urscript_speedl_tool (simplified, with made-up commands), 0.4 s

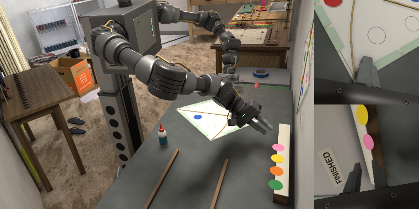R 338 613 763, 71 63 -33, -57 78 27, 22. L 289 697 1195, -24 82 -52, -91 0 41, 0. Base. Camera 713, -7 50 86, 99 14 0

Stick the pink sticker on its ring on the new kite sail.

right: speedl(in_tool([0.020, -0.006, 0.004, 0.08, 0.01, 0.00]), a=5)
right: rq_move(203)
left: speedl(in_tool([0.000, 0.000, 0.000, 0.00, 0.00, 0.00]), a=5)
left: rq_move(255)
set_base([0.000, 0.000, 0.000])
